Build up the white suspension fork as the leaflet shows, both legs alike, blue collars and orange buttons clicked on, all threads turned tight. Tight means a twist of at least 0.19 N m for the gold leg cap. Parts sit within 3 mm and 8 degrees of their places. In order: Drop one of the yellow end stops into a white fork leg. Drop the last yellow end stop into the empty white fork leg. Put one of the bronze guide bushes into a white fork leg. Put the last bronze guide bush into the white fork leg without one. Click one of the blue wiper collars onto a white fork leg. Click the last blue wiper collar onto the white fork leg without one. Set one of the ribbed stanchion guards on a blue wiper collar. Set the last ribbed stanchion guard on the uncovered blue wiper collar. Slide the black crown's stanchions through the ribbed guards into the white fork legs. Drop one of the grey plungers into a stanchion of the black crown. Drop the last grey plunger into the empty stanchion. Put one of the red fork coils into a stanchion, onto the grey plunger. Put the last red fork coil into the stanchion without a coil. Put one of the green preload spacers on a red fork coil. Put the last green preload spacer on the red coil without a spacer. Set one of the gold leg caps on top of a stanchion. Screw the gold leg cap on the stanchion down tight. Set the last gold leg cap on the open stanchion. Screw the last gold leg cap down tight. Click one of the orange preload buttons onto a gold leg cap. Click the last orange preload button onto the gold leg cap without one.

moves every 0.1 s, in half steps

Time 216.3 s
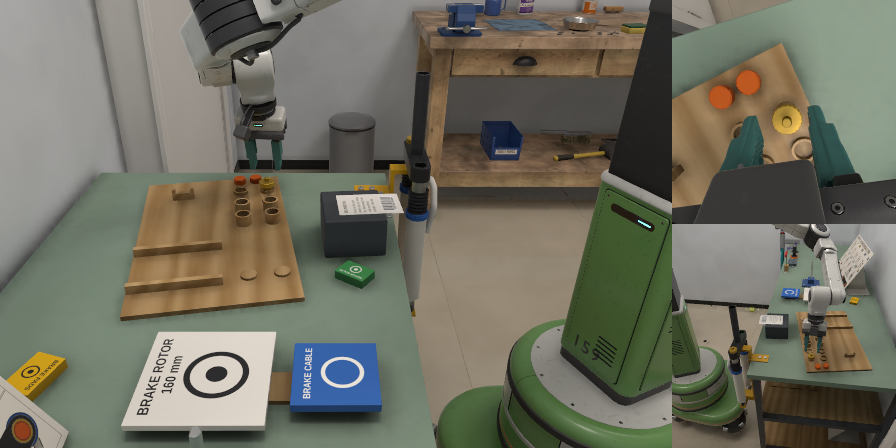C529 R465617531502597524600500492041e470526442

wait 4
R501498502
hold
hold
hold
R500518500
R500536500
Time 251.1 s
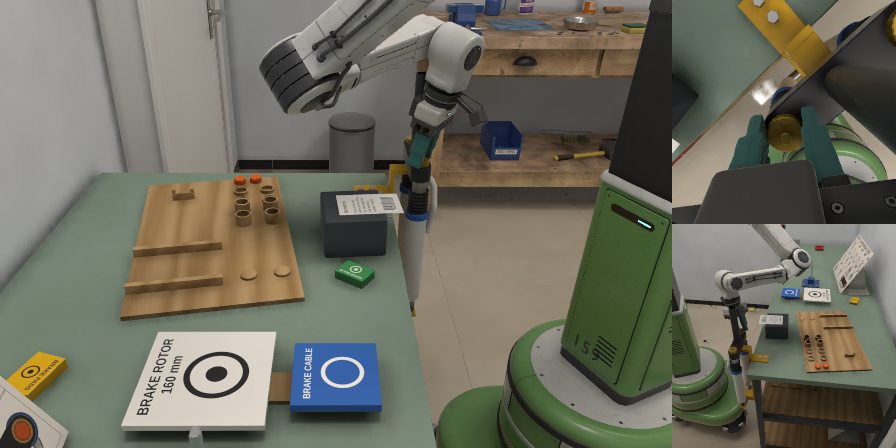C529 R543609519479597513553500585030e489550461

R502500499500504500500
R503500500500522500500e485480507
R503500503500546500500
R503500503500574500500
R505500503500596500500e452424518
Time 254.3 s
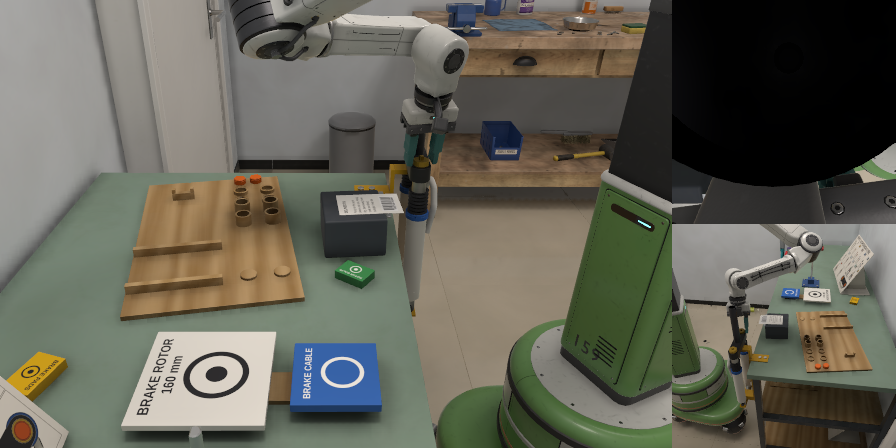C529 R544609520495597524597499523041e477531466

R495500497498392501500e550588481
R496500495498404501500
R497500497500426503500
R500500497501452502479e526534496
R502500499
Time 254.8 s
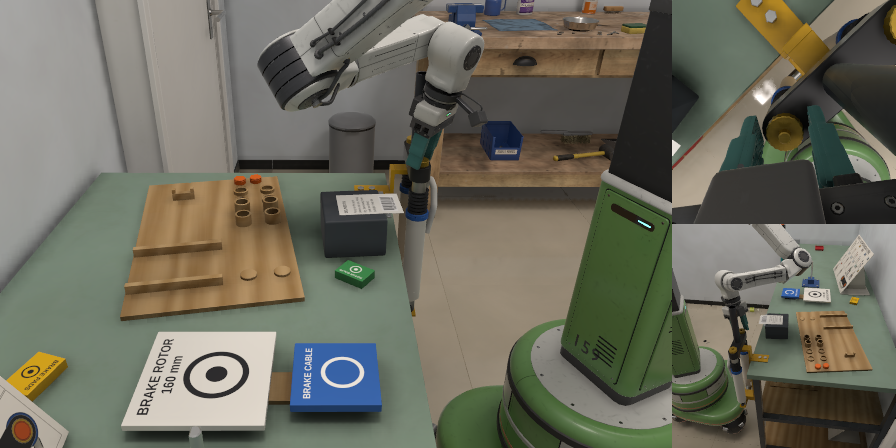C529 R543609519480597513553500585041e488549462

R500500500500496500500
hold
hold
hold
R501500502500512500500
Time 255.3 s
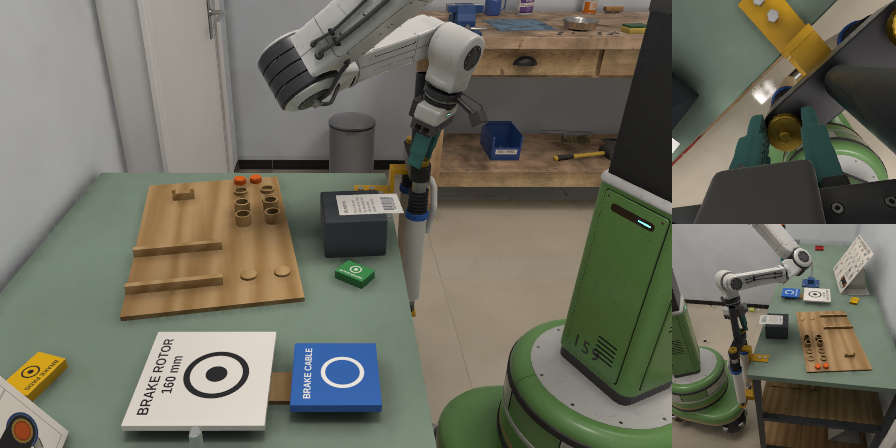C529 R543609519480597513554500584030e488549462

R501500502500534500500
R503500503500560500500
R504500505500586500500e456432517
R505500503500602500500
R505500503500608500500e455408528
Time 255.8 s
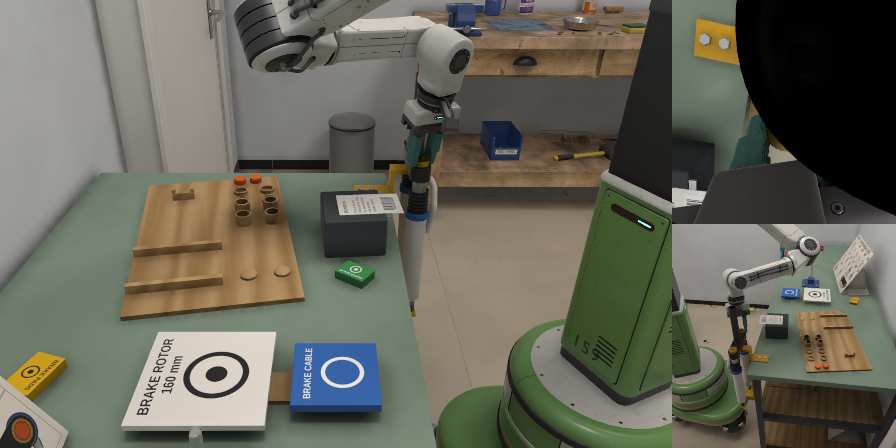C529 R544609520493597523596500530030e479536465

R506500500500608500500
R506500500500608500500e473402542
R504500499500608500500
R506500498500608500500e497400564
R503500497500594500500
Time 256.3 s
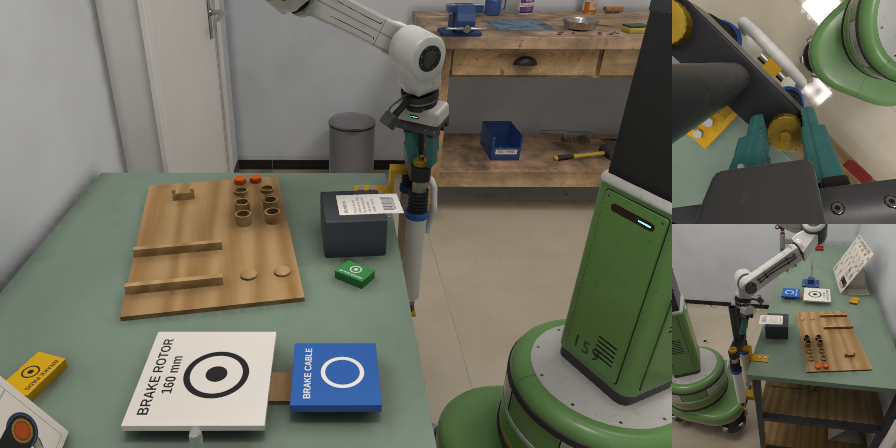C529 R545610519515597519577500436030e473510476

R502500499500574500500
R500500500500548500500e514454541
hold
R501500502500504500500
hold
hold
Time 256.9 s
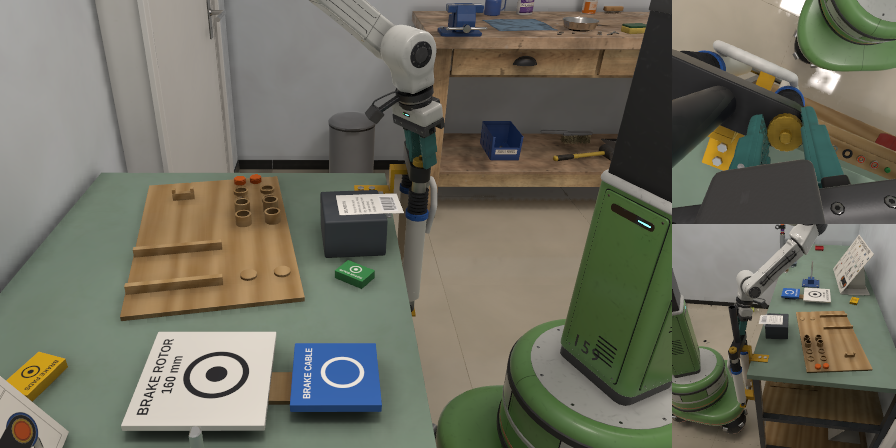C529 R545610519520597514556500417030e475500485

R500500503500500500511
hold
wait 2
R500500500
hold
R500500500500488500500
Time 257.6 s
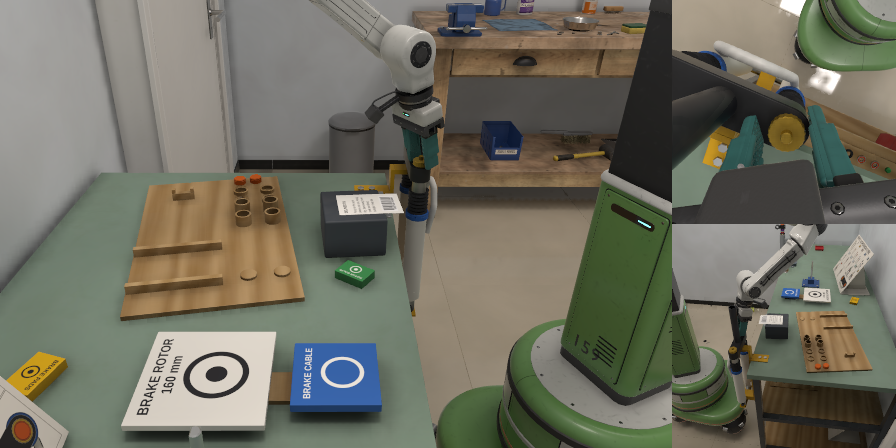C529 R545610519520597514556500417041e475500485

R498500501500468500500
R498500501500440500500
R498500501500414500500e490578443
R497500503500398500500
R496500501500392500500e509596447
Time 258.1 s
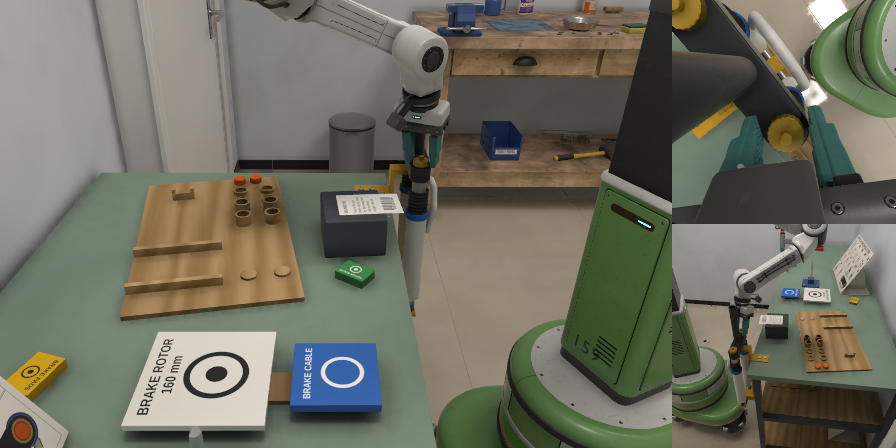C529 R545610520509597522593500463041e473516473

R494500500501392502500
R494500500500392503500e532596467
R494500500500392500500
R496500498500392500500e548588479
R497500497498404501500
